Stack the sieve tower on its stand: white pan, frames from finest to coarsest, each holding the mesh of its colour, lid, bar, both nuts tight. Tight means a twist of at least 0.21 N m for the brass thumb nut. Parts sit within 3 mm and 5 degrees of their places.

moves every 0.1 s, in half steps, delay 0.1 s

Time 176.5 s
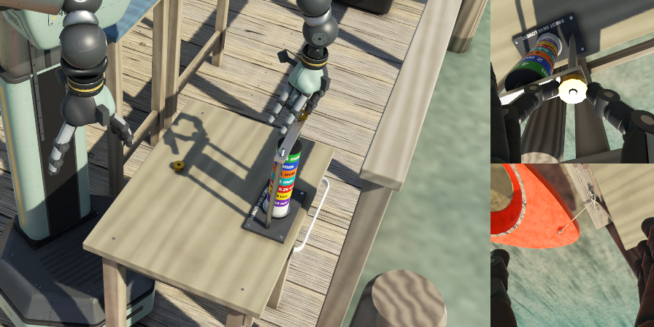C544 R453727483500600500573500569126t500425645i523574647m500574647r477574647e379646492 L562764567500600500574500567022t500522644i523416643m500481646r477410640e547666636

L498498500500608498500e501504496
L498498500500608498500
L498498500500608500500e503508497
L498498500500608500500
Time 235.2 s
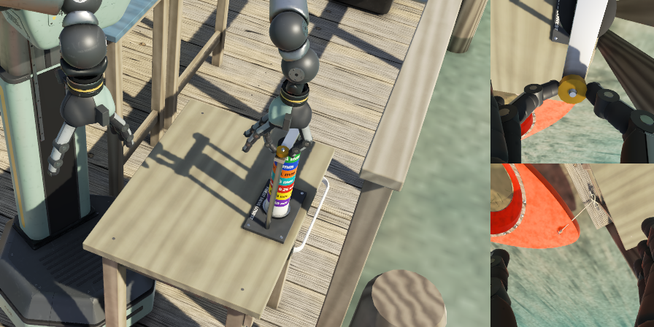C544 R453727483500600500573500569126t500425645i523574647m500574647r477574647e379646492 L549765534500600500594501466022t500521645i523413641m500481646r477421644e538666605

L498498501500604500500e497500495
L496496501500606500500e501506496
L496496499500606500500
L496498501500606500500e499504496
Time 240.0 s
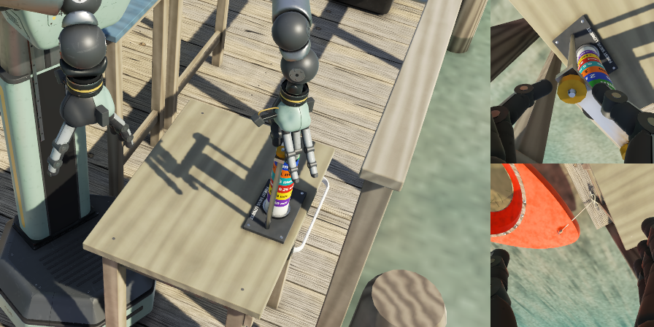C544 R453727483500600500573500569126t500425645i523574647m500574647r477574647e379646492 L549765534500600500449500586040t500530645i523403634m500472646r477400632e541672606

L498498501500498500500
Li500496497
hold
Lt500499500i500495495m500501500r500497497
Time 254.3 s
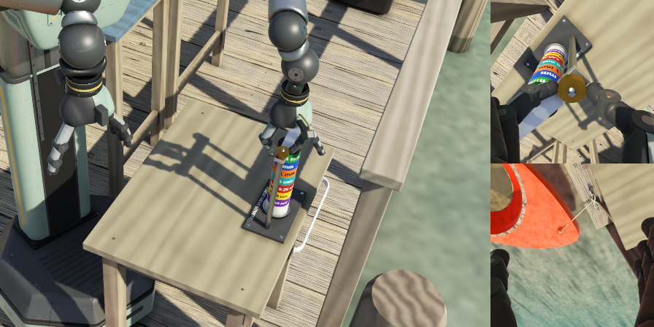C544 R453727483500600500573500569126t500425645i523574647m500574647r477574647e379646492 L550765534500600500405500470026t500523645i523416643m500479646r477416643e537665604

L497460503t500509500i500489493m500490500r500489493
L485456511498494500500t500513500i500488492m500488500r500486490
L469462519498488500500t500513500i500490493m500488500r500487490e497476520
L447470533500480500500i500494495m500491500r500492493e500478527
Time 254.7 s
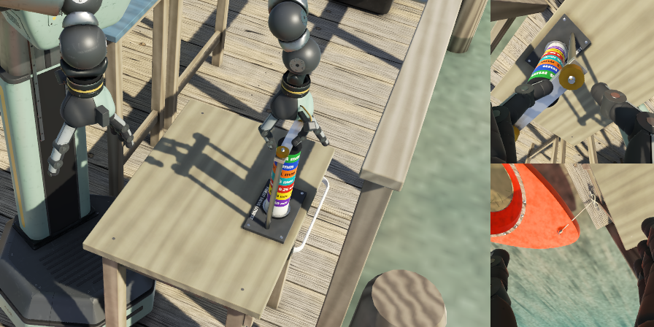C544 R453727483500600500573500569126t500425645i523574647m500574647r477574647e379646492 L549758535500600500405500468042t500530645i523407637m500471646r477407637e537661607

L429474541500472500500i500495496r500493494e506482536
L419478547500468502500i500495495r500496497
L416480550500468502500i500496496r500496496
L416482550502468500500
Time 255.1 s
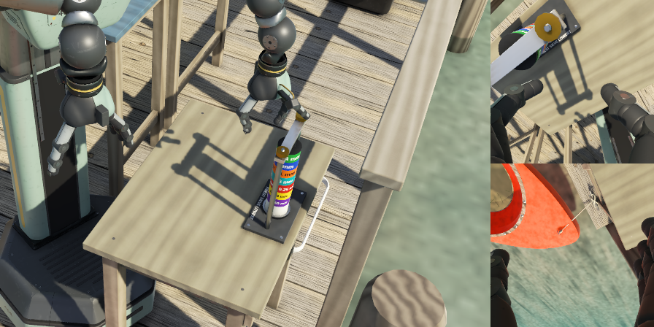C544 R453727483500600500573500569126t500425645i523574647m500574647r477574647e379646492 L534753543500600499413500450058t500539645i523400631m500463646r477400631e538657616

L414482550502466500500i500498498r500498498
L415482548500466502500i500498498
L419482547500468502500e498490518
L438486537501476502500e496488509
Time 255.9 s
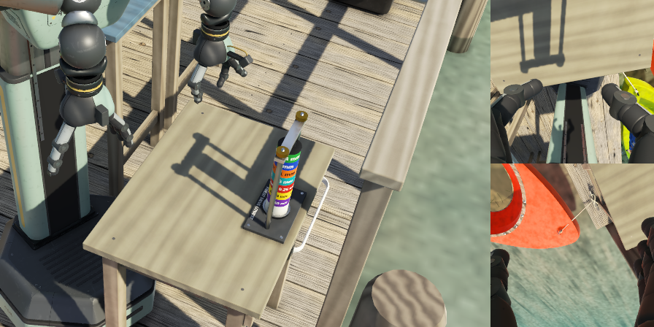C544 R453727483500600500573500569126t500425645i523574647m500574647r477574647e379646492 L506747560500600500439500421059t500539645i523404635m500462646r477397629e539653624

hold
hold
hold
L498500501
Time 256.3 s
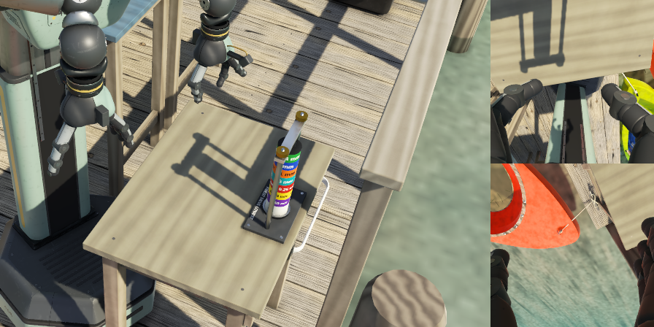C544 R453727483500600500573500569126t500425645i523574647m500574647r477574647e379646492 L506747560500600500439500420059t500539645i523405636m500462646r477397629e539653624

L498502501
hold
hold
hold
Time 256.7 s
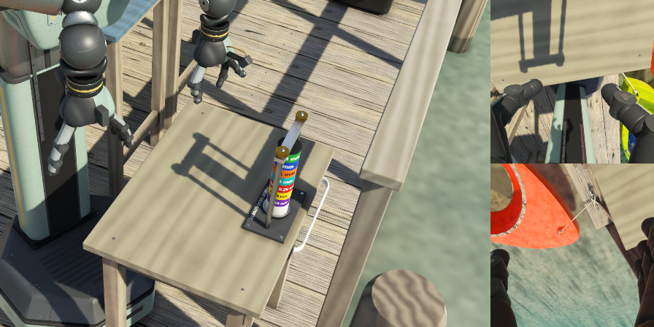C544 R453727483500600500573500569126t500425645i523574647m500574647r477574647e379646492 L506747560500600500439500420059t500539645i523405636m500462646r477397629e539653624

hold
hold
hold
hold
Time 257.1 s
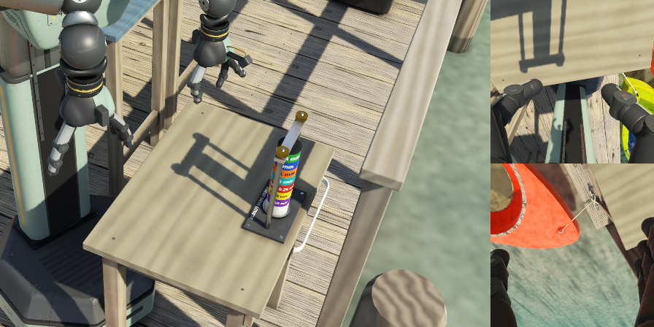C544 R453727483500600500573500569126t500425645i523574647m500574647r477574647e379646492 L506747560500600500439500421059t500539645i523405636m500462646r477397629e539653624

hold
hold
hold
hold
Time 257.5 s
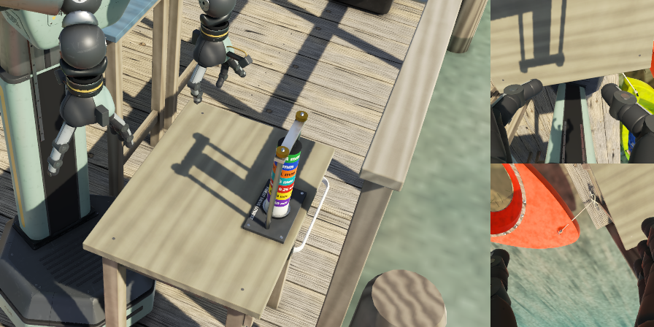C544 R453727483500600500573500569126t500425645i523574647m500574647r477574647e379646492 L506747560500600500439500421059t500539645i523405636m500462646r477397629e539653624

done
